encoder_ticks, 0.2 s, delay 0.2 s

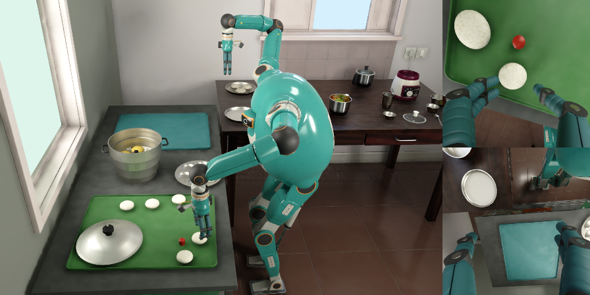R joints 75 134 -26 127 -42 99 122, 245 -365 331, 0 0 -100, 0 100 0, 126, tips 0 -75 146, 12 74 147, -12 74 147. L joints 71 109 -77 96 -74 65 -68, 379 562 53, -1 0 -100, 34 -94 0, 56, tips 0 37 145, 12 -36 146, -12 -36 146. Torso joints 443. Base. Camera 369 1680 1046, -4 -86 -51, -100 4 2
2896,3570,1750,3494,1565,3170,3434,126,0,-75,146,12,74,147,-12,74,147,2852,3283,1171,3141,1210,2792,1279,56,0,37,145,12,-36,146,-12,-36,146,443,0,0,2048

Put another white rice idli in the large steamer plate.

2895,3569,1752,3493,1565,3170,3435,126,0,-75,146,12,74,147,-12,74,147,2843,3268,1167,3115,1210,2783,1264,63,0,41,145,12,-40,146,-12,-40,146,443,0,0,2048
